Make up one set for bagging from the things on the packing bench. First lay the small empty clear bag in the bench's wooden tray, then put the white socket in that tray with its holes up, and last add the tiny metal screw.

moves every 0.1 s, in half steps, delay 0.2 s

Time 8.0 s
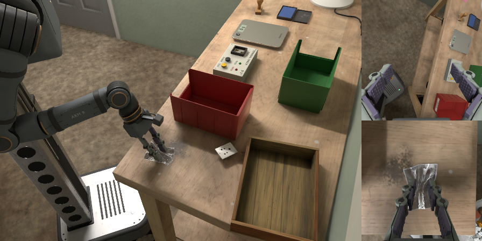C548 R470695396539590479453500412024e370648382 L448597556538588529592467480106e348549560

R500504496501500502490
hold
R501504497500500500492
R499502498500500500493
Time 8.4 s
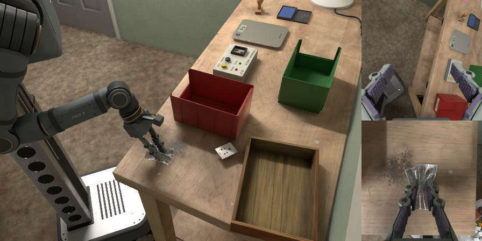C548 R470695395539590479453500412014e371649381 L448597556538588529592467480106e348549560

R499502498500500500493
R498502496500500500495
hold
R501498497
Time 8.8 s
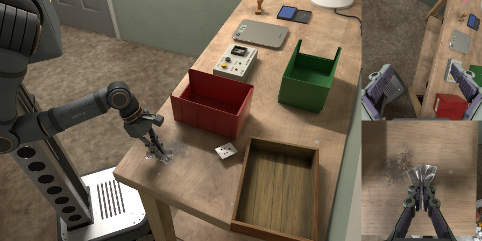C548 R470695395539590479453500412003e371649381 L448597556538588529592467480106e348549560

R509478496
R519456494
R534440492499498498500
R539444489498498496500
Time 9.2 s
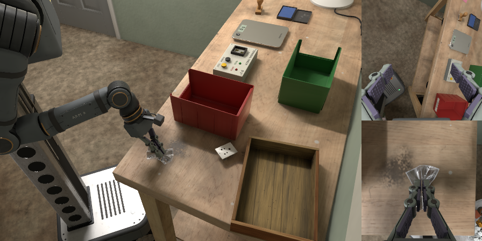C548 R471694395539590479453500412002e371649381 L448597556538588529592467480106e348549560

R533462490
R516480493
hold
hold
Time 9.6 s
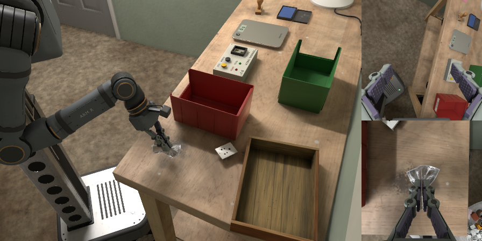C548 R477685394541589479454500411002e380651374 L449597555538588529592467480106e348549560

hold
hold
R518478490498502501500
R539456479498504501500
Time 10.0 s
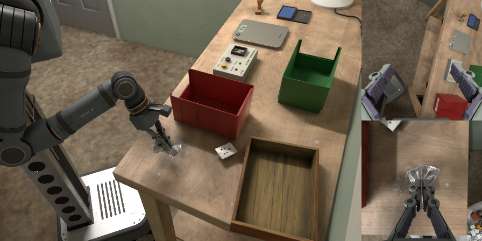C548 R477685394541589479454500411002e381651373 L448597555538588529592467480106e348549560

R567442464497506499500
R587444449495506498500
R600452439494504496500
R605458435493502494500
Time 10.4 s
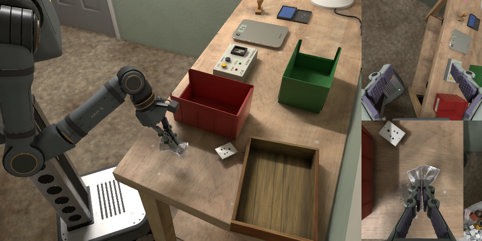C548 R484678390540588477452499412002e392650364 L448597556538588529592467480106e348549560

R604464433494500492500
R604470433496500491500
R602478429496498491500
R603484427496496491500
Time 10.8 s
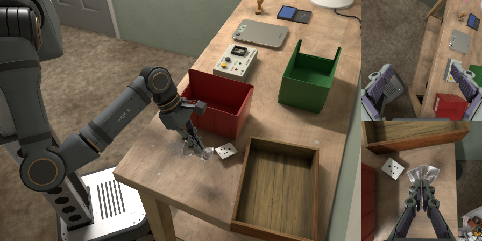C548 R502672379543586473451497413002e414640347 L449597555538588529592467480106e348549560

R602494423496494491500
R599502422498494490500
R596514421
R591526419499496494500
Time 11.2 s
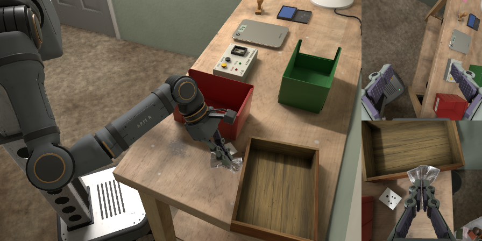C548 R521670367547584472452497412002e424631340 L449597555538588529592467480106e348549560

R582546423500496496500
R571564428
R555584441501498497500
R537594455502500499500
